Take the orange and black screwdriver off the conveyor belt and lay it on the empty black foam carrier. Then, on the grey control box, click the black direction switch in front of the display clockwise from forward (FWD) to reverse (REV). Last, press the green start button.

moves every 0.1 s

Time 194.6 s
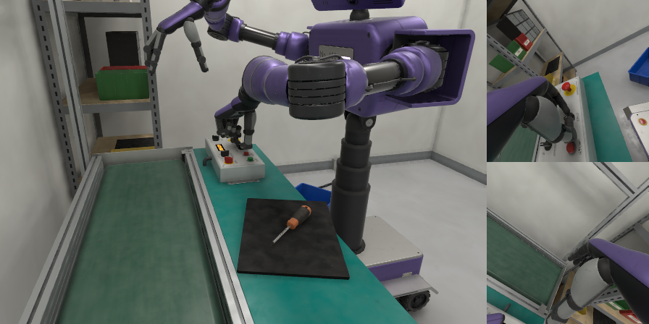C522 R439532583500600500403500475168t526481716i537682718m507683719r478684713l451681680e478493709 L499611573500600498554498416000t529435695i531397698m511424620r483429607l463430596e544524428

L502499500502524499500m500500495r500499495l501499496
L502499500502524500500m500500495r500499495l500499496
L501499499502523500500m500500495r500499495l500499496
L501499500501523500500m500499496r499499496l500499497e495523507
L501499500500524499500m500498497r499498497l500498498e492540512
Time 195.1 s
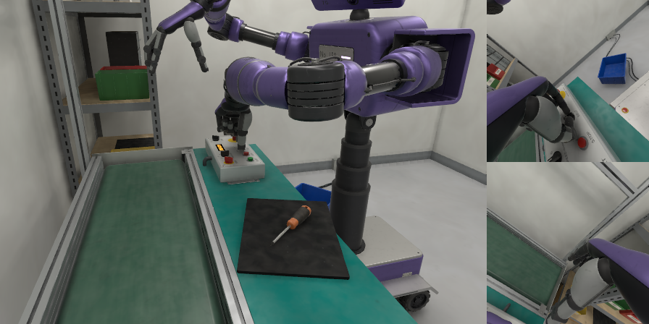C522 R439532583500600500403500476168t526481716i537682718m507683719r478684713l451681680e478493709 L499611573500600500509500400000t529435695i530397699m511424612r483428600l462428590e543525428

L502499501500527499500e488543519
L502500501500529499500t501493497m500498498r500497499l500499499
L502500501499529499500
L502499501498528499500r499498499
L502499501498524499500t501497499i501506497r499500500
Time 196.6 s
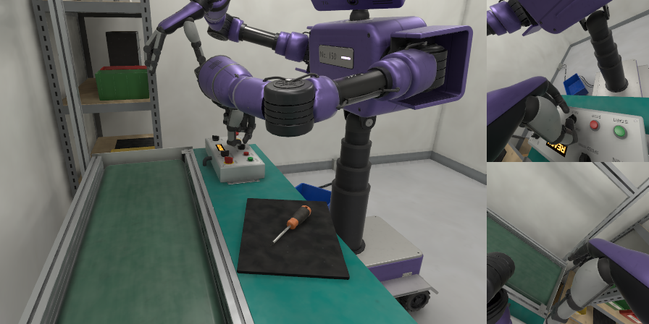C522 R439532583500600500403500476168t526481716i537682718m507683719r478684713l451681680e478493709 L500606574501600500444501417007t529441695i530392698m511424618r483428603l461429595e532538446

L501475498500497500500t500501501m499500511r500502511l500500506
L501476497500493500500i500501500m500500504l501500503e503489493
L502481495500491500500m500500504r500501508l501500503
L503486494500490500500t501500500m500500504l501500503
L503491495500490500500r500500502l501500502
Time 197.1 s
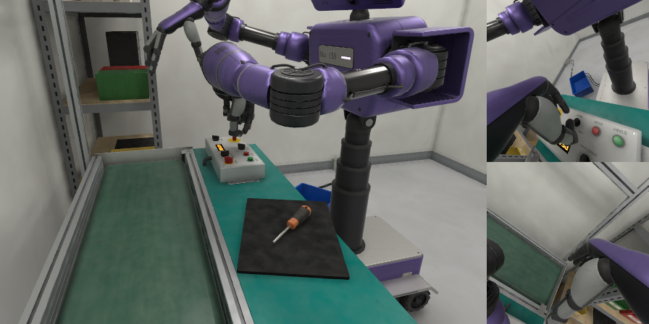C522 R439532583500600500403500475168t526481716i537682718m507683719r478684713l451681680e478493709 L501596571500600499457500410008t529442696i530392698m511424628r483430615l462429601e535530440

L502494496500492500500m500500503l501501502
L502496497501495500500
hold
Ll500501501
hold
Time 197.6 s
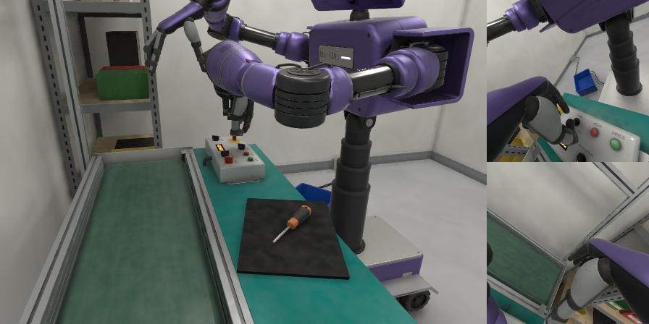C522 R439532583500600501403500476168t526481716i537682718m507683719r478684713l451681680e478493709 L501595570500600500463500407007t529442696i530393698m511425630r483430615l462431603e537530436

L501499501l501501501
Lt509496502i499494503m499499503
Lt546474500i497464513m498496531r499501514l500500503
Lt573445484i503403502m495441583r496479566l499500528
Lt568421459i511383476m494348568r488401591l485457573
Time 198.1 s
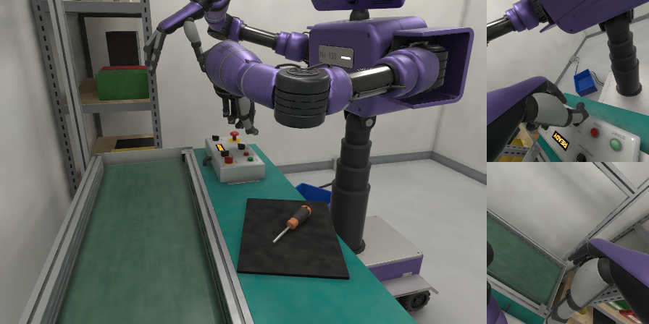C522 R439532583500600500403500476168t526481716i537682718m507683719r478684713l451681680e478493709 L501595570501600500463501407023t597400689i530314709m507388704r481420669l463433627e537530437

Lt528414441i514416466m499323504r488328537l467382558
Lt491432448i514461472m502384460r492353480l467363505
L501498500499500501500t483467475i508486486m503475484r500444476l480420477
Lt492494497i501502503m501503502r500491493
L501500500t498518515i488544535m499543526r501520515l497499499
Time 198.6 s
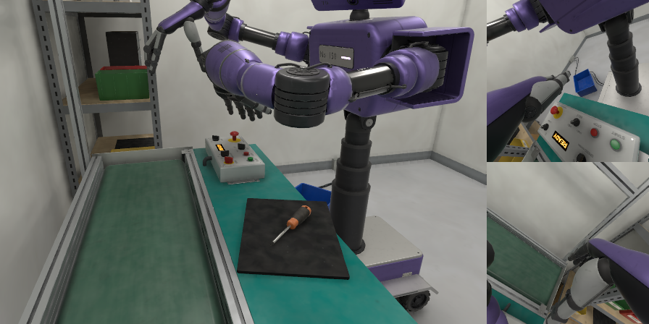C522 R439532583500600500403500476168t526481716i537682718m507683719r478684713l451681680e478493709 L501595570501600500463500407045t603323633i544257679m508247693r470259683l426295659e537530437

Lt488541523i483602551m499629518r504588527l506540521
Lt468562518i489640532m502660464r510654484l524609510
Lt448573497i498610505m504615417r511635427l532625460
Lt455556488i502554493m504542435r506563413l521578425
Lt472532491m501508476r502511452l513521445
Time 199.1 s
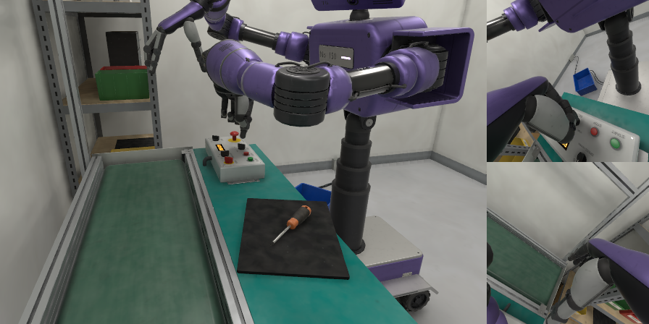C522 R439532583500600500403500476168t526481716i537682718m507683719r478684713l451681680e478493709 L501595570500600499463499407000t547417648i530412719m510423638r482430624l459432615e537529437

Lt487508495i500503499m500501496l504501480
Lt497503498i499500500m500501496r500500496l501500494
L502499496t497503498i499500500m500501496r500500498
L504498489i500503499m500501496
L506497481t498501497i500503499m500500497
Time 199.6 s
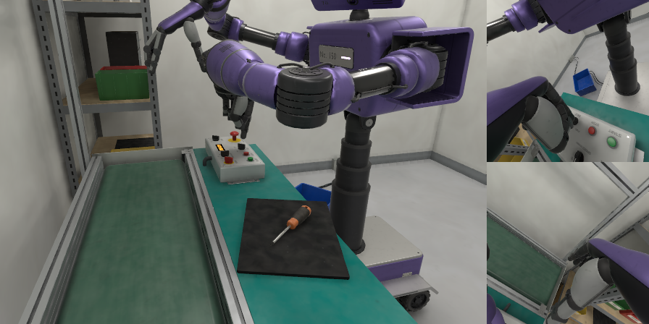C522 R439532583500600500403500476168t526481716i537682718m507683719r478684713l451681680e478493709 L502594567500600500463500407000t537423642i530415718m510425632r482430616l461432604e538530435

L508496475i500502499m500499498e514503482
L509495467e518502478
L511493461500500499500e522504475
L512496458i499497501e524506475
L511502460e522508479
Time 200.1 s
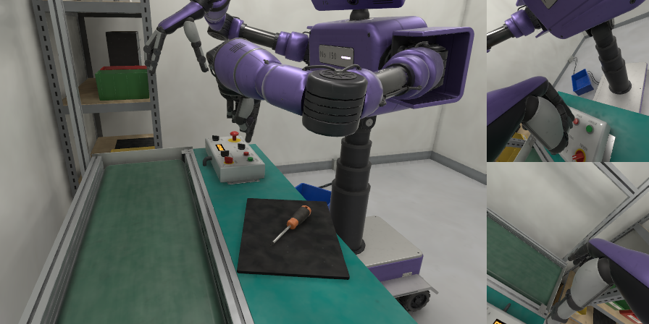C522 R439532583500600500403500475168t526481716i537682718m507683719r478684713l451681680e478493709 L506592548499600501463501407000t537423640i530415718m510424630r482430616l461432604e551529420

L509512470i499497501e515511487
L506521484e505515497
L503522494e497514504
L501517498i500499501e494510506
L501511499e494507506
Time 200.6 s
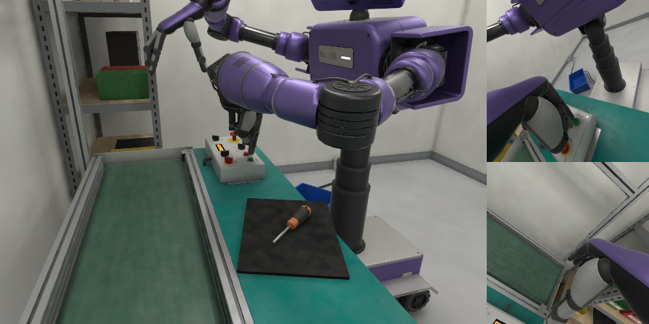C522 R439532583500600500403500476168t526481716i537682718m507683719r478684713l451681680e478493709 L508602541501600501463501407000t537423640i529412719m510424630r482430616l461432604e558534414

L501508500i500503499
L501507501i501504499
L501507501
L501506500i500501500
hold
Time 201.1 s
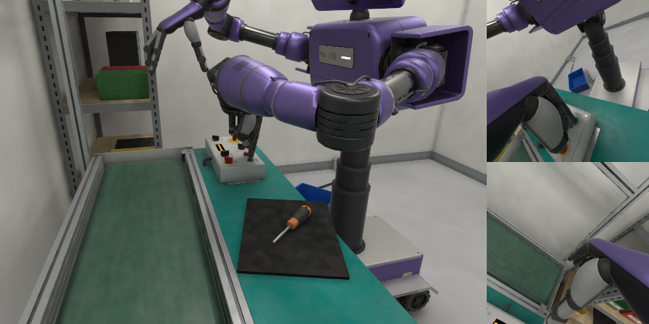C522 R439532583500600500403500476168t526481716i537682718m507683719r478684713l451681680e478493709 L508604541501600500463501407000t537423640i530417718m510424630r482430616l461432604e557536415

hold
hold
L501494499
L501484499
L500471499e495488503
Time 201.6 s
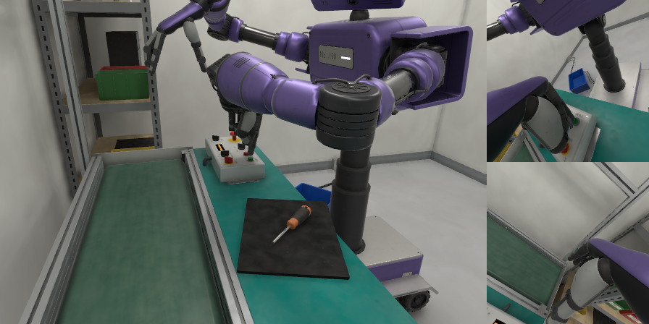C522 R439532583500600501403500476168t526481716i537682718m507683719r478684713l451681680e478493709 L508600541501600500463501407000t537423640i530418717m510424630r482430616l461432604e557535415

L499462499e493485505
L495454496e492482506
L490452492e491481507
L482453486e490482508
L475458481e489485510
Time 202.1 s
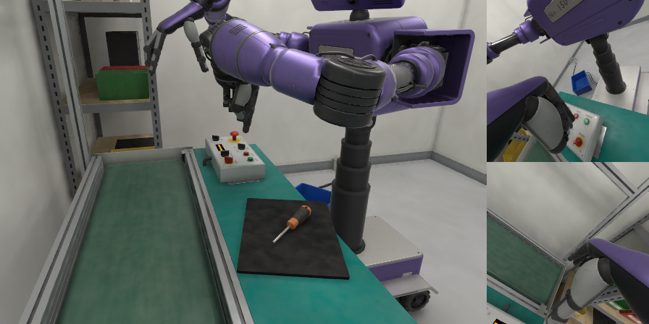C522 R439532583500600500403500476168t526481716i537682718m507683719r478684713l451681680e478493709 L502576536500600501463501407000t537423640i530418717m510424630r482430616l461432604e556523415

L471464477e488489511
L470470477e487491512
L473476479e486493513
L477480483e488491512
L484484487
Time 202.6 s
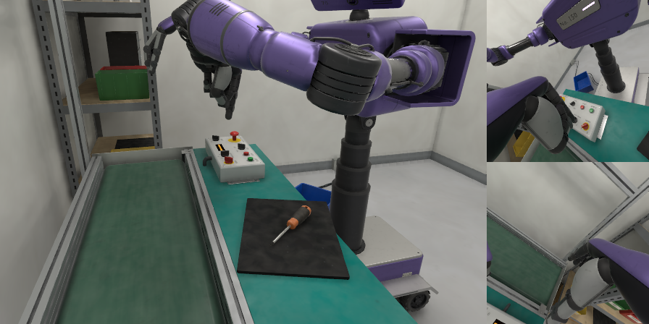C522 R439532583500600500403500476168t526481716i537682718m507683719r478684713l451681680e478493709 L487563525502600502463502407000t537423640i530418717m510424630r482430616l461432604e554517417

L490489491
L495495496
hold
hold
hold
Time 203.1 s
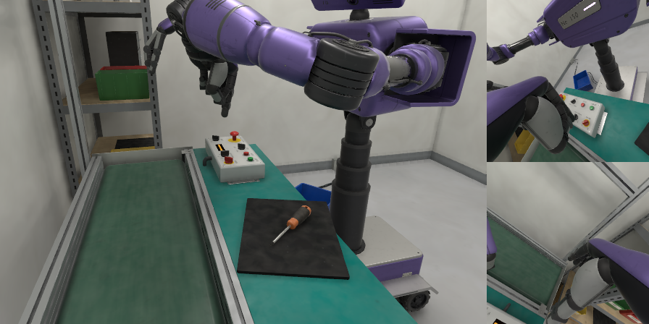C522 R439532583500600501403500476168t526481716i537682718m507683719r478684713l451681680e478493709 L485561524501600500463501407000t537423640i530418717m510424630r482430616l461432604e553515419

hold
L501499500
hold
hold
hold
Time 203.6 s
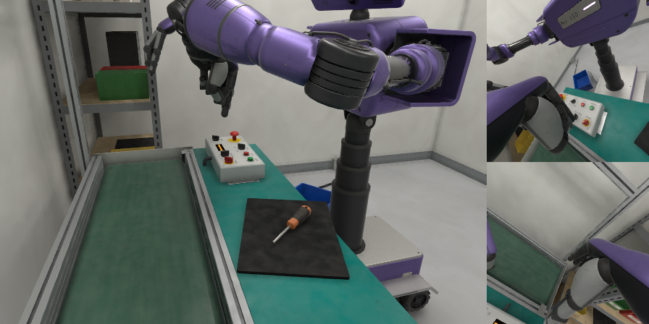C522 R439532583500600500403500476168t526481716i537682718m507683719r478684713l451681680e478493709 L485561523501600500463500407000t537423640i530418717m510424630r482430616l461432604e553515419

hold
hold
hold
hold
hold
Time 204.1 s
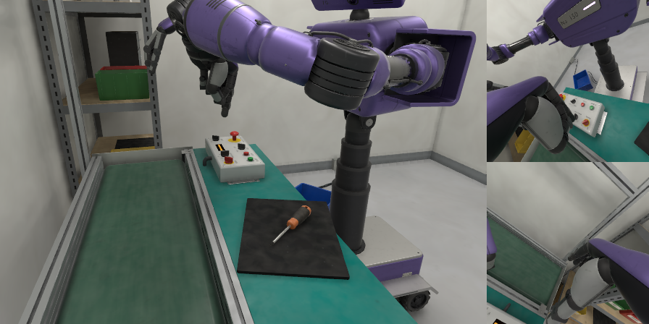C522 R439532583500600500403500476168t526481716i537682718m507683719r478684713l451681680e478493709 L485561523501600500463500407000t537423640i530418717m510424630r482430616l461432604e553515419

hold
hold
hold
hold
hold
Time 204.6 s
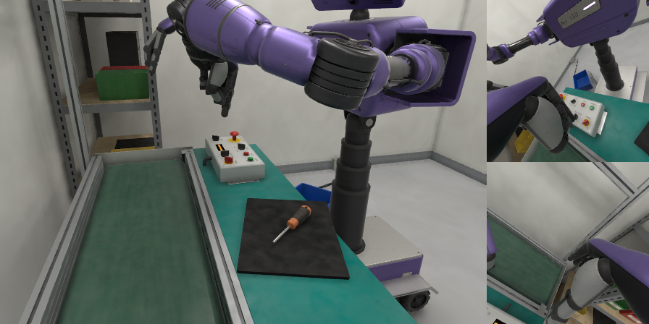C522 R439532583500600500403500476168t526481716i537682718m507683719r478684713l451681680e478493709 L485561523501600500463500407000t537423640i530418717m510424630r482430616l461432604e553515419

done
